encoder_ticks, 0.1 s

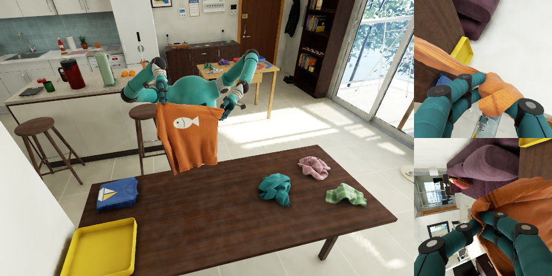R joints 125 63 -50 87 60 -89 -134, 657 -199 556, 88 -1 -48, -48 -1 -88, 0, tips 0 -10 146, 12 4 147, -12 4 146. L joints 166 62 -144 98 50 15 -87, 632 59 435, 60 -72 -33, 35 -14 93, 0, tips 0 8 147, 12 -5 148, -12 -5 148. Torso joints 422. Base. Camera 1532 -168 959, -81 14 -58, 20 98 -5
3473,2766,1474,3033,2732,1040,524,0,0,-10,146,12,4,147,-12,4,146,3941,2757,406,3166,2620,2223,1059,0,0,8,147,12,-5,148,-12,-5,148,422,0,0,2048

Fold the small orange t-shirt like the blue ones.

3471,2770,1476,3035,2733,1041,524,0,0,2,140,12,-6,142,-12,-5,143,3942,2756,407,3168,2621,2219,1060,0,0,-6,140,12,6,143,-12,6,143,422,-16,-29,2047
